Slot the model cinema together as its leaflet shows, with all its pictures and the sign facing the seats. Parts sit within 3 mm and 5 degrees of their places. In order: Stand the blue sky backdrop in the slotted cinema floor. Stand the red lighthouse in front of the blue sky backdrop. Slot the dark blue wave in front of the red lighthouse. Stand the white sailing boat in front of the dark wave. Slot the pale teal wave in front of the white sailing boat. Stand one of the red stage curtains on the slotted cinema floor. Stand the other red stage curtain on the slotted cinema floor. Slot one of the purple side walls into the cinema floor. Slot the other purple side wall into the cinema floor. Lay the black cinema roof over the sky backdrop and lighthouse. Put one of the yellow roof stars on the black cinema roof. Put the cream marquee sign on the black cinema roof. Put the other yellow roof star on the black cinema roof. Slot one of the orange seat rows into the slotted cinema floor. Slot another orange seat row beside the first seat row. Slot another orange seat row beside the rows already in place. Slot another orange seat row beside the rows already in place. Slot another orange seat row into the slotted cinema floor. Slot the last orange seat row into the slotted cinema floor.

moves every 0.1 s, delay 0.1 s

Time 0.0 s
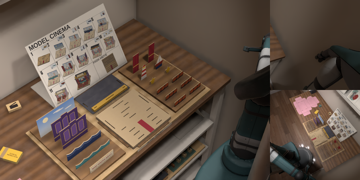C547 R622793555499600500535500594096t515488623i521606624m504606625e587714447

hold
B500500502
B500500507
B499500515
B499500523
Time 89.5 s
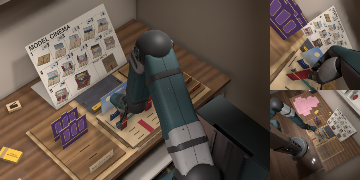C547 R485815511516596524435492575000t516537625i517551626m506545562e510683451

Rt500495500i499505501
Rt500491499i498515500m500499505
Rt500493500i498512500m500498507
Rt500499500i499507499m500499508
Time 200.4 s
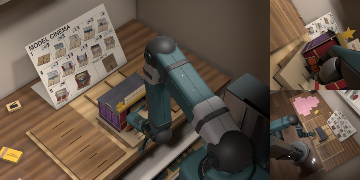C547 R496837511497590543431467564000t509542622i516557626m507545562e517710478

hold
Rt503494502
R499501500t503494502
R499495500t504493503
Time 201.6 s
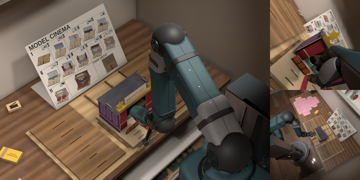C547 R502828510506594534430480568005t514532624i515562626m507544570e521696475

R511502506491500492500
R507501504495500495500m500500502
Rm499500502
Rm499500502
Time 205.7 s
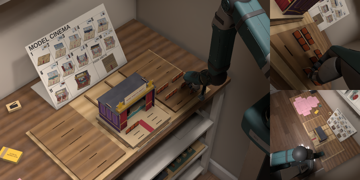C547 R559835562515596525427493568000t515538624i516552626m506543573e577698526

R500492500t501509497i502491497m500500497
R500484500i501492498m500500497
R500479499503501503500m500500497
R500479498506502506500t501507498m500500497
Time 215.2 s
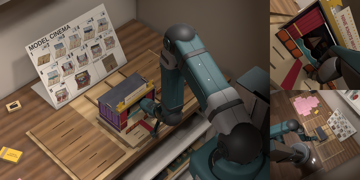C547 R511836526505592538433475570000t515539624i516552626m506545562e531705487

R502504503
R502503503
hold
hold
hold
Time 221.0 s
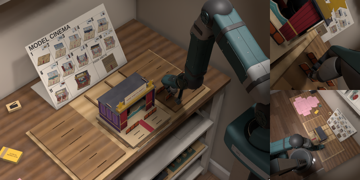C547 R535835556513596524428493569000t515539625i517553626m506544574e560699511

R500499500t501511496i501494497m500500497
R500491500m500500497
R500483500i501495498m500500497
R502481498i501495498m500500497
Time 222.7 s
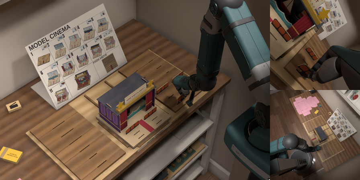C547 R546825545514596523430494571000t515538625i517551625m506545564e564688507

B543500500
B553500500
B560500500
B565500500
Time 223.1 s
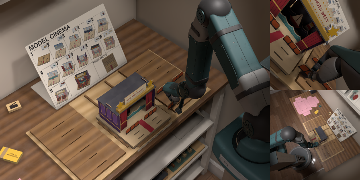C547 R533825534514596523430494571000t515538625i517551625m506545564e552688496

B567500500
B567500500
B564500500
B558500500
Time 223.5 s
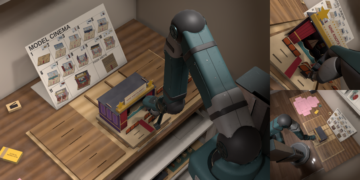C547 R510825513515596523430494571000t515538625i517551625m506545563e527688473

B549500501
B539500501
B527500500
B514500500
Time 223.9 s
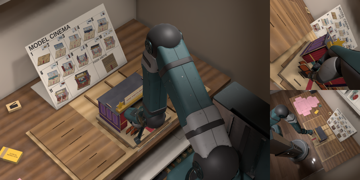C547 R497825501515596523430494571000t515538625i517551625m506545563e516688464

hold
hold
hold
hold
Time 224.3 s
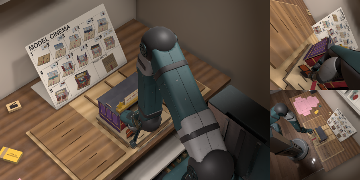C547 R495825499515596523430494571000t515538625i517551625m506545563e514688461

hold
Rt502511496i500497498m500501499
hold
hold
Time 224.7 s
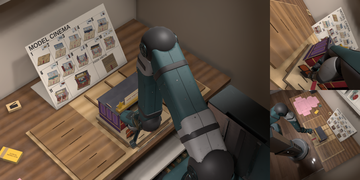C547 R495825499515596523430494571000t515538625i517551625m506545563e514688461

R504501506500502500500
R509503513500504501500
R511504516500505501500
R509505515500504500500
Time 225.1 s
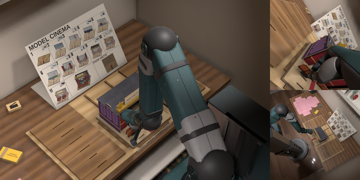C547 R497826502515596523433493574000t515538625i517551625m506546563e516689463

R505507510500502500500
R501509504
R500508501
R500505500
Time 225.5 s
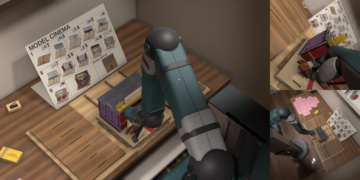C547 R498829505515596522435493575000t515538625i517551625m506546563e516692465

hold
hold
hold
R500500500501500500500
hold
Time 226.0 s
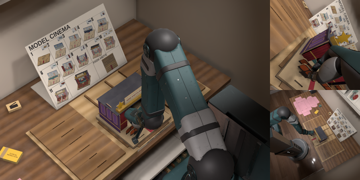C547 R498830506515596522435493575000t515538625i517551625m506546563e516693465

R500501500
R500502500
R500504500
R500504499
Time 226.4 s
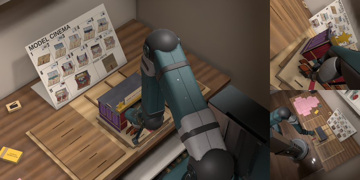C547 R498831506515596523434492575000t515538625i517551625m506546563e516694466

R500503499
hold
hold
hold
R501501500504500502500
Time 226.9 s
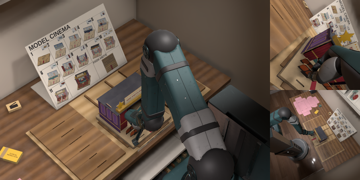C547 R498832505515596523434492575000t515538625i517551625m506546563e516695466

R501502499508500503500
R501504499509500504500
R501504499509500504500
R501504499509500504500
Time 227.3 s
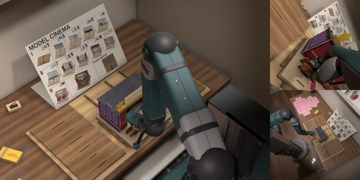C547 R499832506512594531435484574000t515538625i517551625m506546563e515698468

R501504499509500504500
hold
R500502500
hold
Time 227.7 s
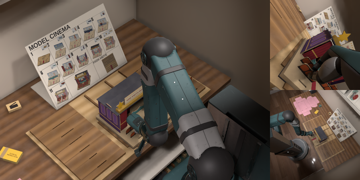C547 R499834505507591541436473572000t515538625i517551625m506546563e514704470

hold
Rt502509498i500498499
Rt501503499i500499500
Rt500499500i500501501
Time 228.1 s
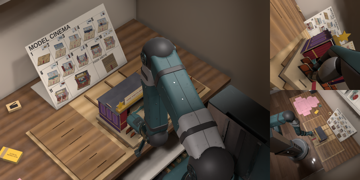C547 R499834505507591541436473572000t515538625i517551626m506546563e514704470

Rt500497500i499503501
R500500500t500495500i499505501
Rt500492500i498511500m500499505
Rt500496500i499508500m500499506
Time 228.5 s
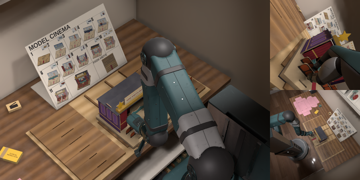C547 R499834505507591541436473572003t515533625i516556627m506545563e514704470

Rt500501500i499505499m500500506
Ri500501499m500499506
hold
R500499500m500499504
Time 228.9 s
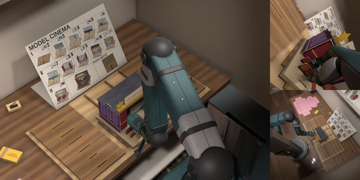C547 R499834505507591541436473572004t515533625i516560625m507544571e514704470

R500493500
R501486499
R502484498
R502485498498500499500t500498499i500502500
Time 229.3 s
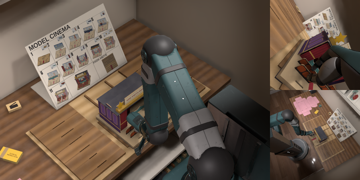C547 R499830505507591541436473572003t515534625i516560625m507544574e515702469

R502491499493499496500m500500501
R501495500489499493500t500499500
R501497500488498493500
R501497500490499494500
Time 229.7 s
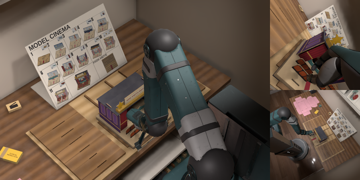C547 R500827504513594531434485573005t515532624i516562625m507544574e516694466

R501498500494499497500
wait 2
R500500500500500500500
hold
B495500500
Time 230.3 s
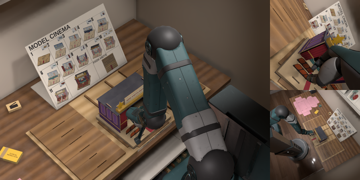C547 R500826504517595525433493574005t515532625i516562625m507544575e517690464

B485500500
B473500500
B463500500
B454500500
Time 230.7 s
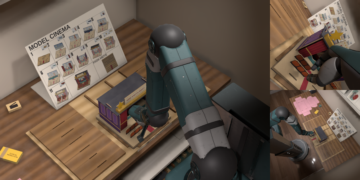C547 R504826508517595525433493574005t515532625i516562625m507544575e521690468

B446500500
B439500500
B433500500
B430500501
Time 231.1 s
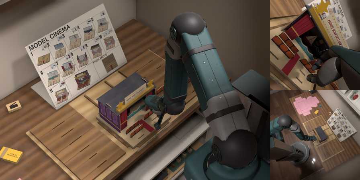C547 R520826522517595525433493574005t515532625i516562625m507544575e537690482

B429500501
B430500500
B432500500
B436500500
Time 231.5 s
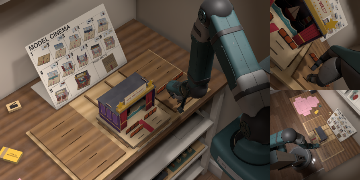C547 R542826542517595525433493574005t515532625i516562625m507544575e559690501

B442500500
B449500500
B458500500
B468500500
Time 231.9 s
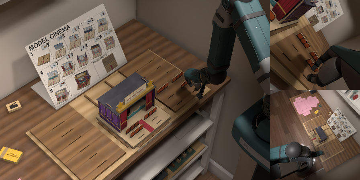C547 R560826558516596525433493574005t515532625i516562625m507544575e577690518

B478500500
hold
hold
hold
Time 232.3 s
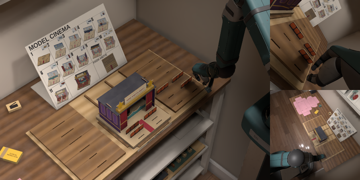C547 R567827565516596525433493574005t515532625i516562625m507544575e584690524

hold
hold
hold
hold
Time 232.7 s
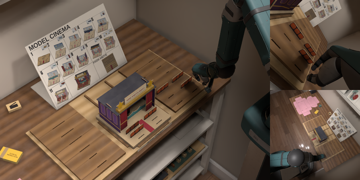C547 R567826564516595525433493574005t515532625i516562625m507544575e584690524

hold
hold
R493501504500499500500
R485502509500498500500
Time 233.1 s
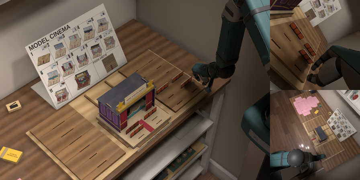C547 R567826564517595525433493574005t515532625i516562625m507544575e584690524

R476504516499496500500
R470505519499496500500
R472505517500496500500
R479505512500497500500
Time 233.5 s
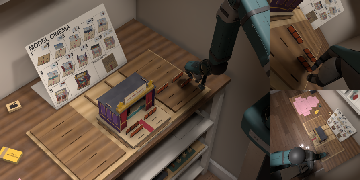C547 R558828570516596525429493571005t515532625i516562625m507544575e581692524

R489510506
R496515502t500506500i500496500
R498514500
R499510499t500506500i500496500
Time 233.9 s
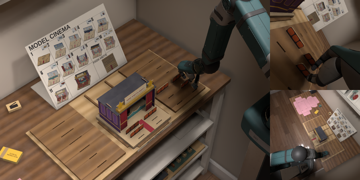C547 R553833574515596525428494569002t515535625i516560625m507544575e577698526

Rt500505500i500495500
Rt500505500
R500500500t500504500i500495500
Rt500503499i500498499
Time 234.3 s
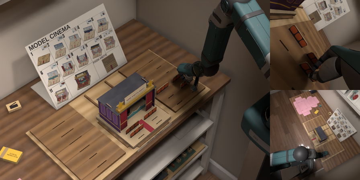C547 R553835573515596525428494569000t515540625i516556626m507544575e577699526

Rt501506498i501494498m500500498
Rt501510496i502491496m500500497
R500499500m500500497
R500491500m500500497
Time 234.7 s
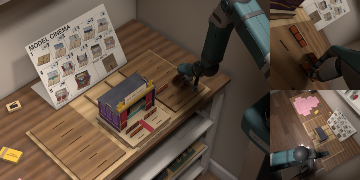C547 R553835573515596525428493569000t515541625i516555626m507544573e577699526

R500483500m500500497
R501481498t501508497m500500497
R505483495m500500497
R513488486500501500500m500500497
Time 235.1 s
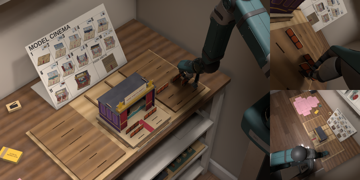C547 R553829573515596525428493569000t515542624i517555625m507544569e579693524

R522493477500502500500
R523497476500503500500t501508498i501492498m500500497
R520498481
R512499489
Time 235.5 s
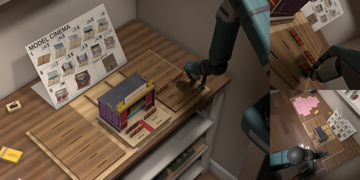C547 R560826566515596525429493570000t515542624i517555625m507544566e581689523

Ri501492497m500501498
R501500499
R500500500499500500500
hold
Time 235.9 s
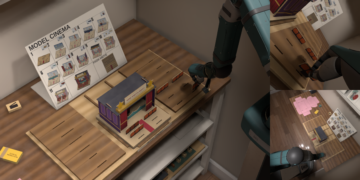C547 R563826563516596525430493571000t515541625i517555626m507545564e582689523

hold
hold
B507500500
B518500500
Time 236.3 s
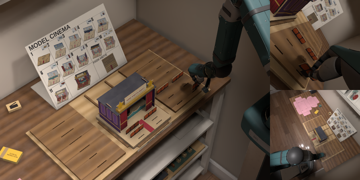C547 R563826562516596524430494571000t515541625i517555626m507545563e581688522

B532500500
B543500500
B553500500
B561500500
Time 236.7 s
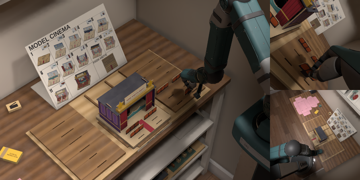C547 R550826551516596524430494571000t515541625i517555626m507545563e569688511

B566500500
B567500500
B565500500
B561500499
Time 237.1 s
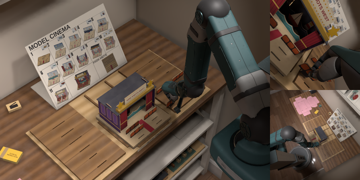C547 R532826535516596524430494571000t515541625i517555626m507545563e554688497

B554500499
B544500500
B532500500
B519500500
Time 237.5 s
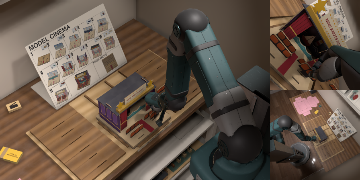C547 R516825520516596524430494571000t515541625i517555626m507545563e535688480

hold
hold
hold
hold
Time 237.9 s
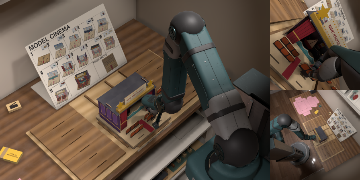C547 R515826519516596524430494571000t515541625i517555626m507545563e534688479

hold
R505502505502503502500t502508497
R509505511504505504500
R507509511504504503500
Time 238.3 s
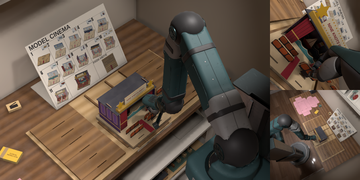C547 R516826521515596525432491573000t515542625i517555626m507545563e534689480

R503510507503502502500
R501509503
R501506501
hold
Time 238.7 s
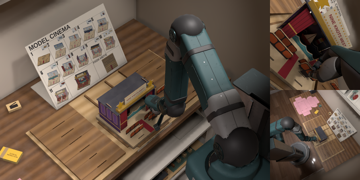C547 R517830523513595528435487575000t515541624i517555625m507545563e535695483

hold
hold
R499500500501499499500
R499501500501498499500
R500502500501498499500
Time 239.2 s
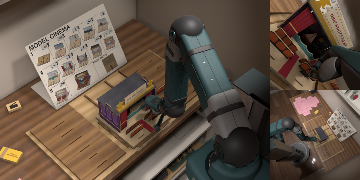C547 R517830523514595529434487574000t515541624i517555625m507545563e535695483

R500503500
R500504500
R500504500500500500500
hold
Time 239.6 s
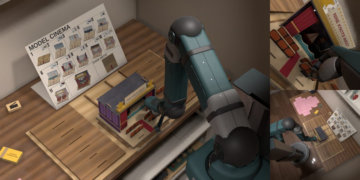C547 R517832523514594530433487573000t515541624i517555625m507545563e534696484

hold
hold
R500501499
R500502499
R501504500
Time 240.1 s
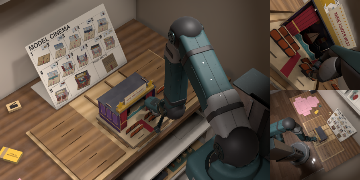C547 R517832523514594530433487573000t515541624i517555625m507545563e534697484

R501505500
R500504500
R500502500
hold
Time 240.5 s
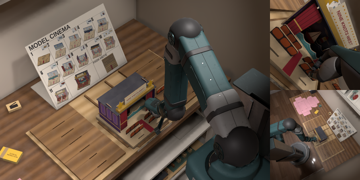C547 R517834523514594530433487573000t515541624i517555625m507545563e534699485

hold
Rt502506498i501494498
Rt500502499i500498499
Rt500499500i500501500
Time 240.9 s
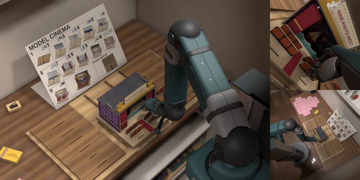C547 R517834523514594530433487573000t516541624i517555625m507545563e534699485

Rt500497500i500503500
Rt500495500i499505500
hold
Rt500496500i499502500m500499503
